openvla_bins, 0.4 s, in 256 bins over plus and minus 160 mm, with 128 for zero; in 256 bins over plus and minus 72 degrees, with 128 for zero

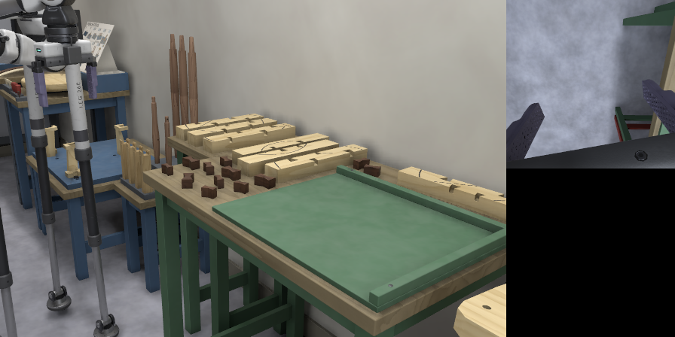R -410 -159 1149, 0 95 32, 65 -25 72, 110. Base. Camera 485, 0 -95 -33

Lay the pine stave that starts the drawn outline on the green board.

128 128 128 128 128 128 255 139 111 132
